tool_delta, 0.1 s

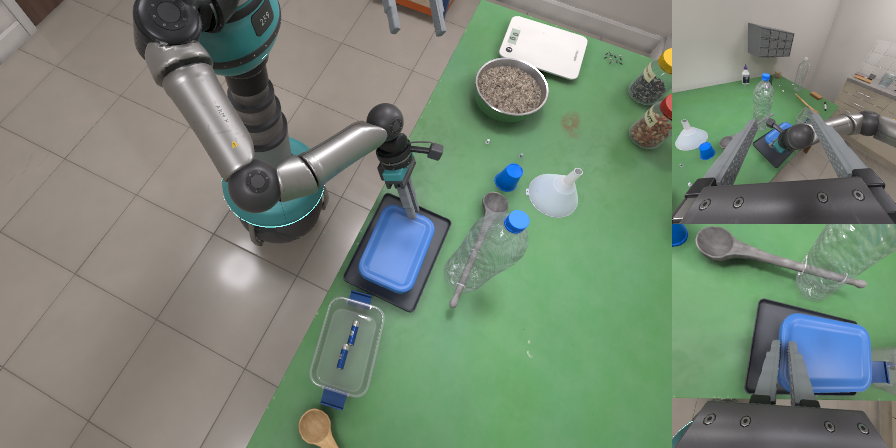R 178 843 389, 35 85 -40, -40 -25 -88, 11. L 144 528 588, 17 29 -94, -92 -29 -26, 80. Camera 908, 1 92 39, 100 -1 0

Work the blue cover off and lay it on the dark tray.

R497492508500500501489 L500500500
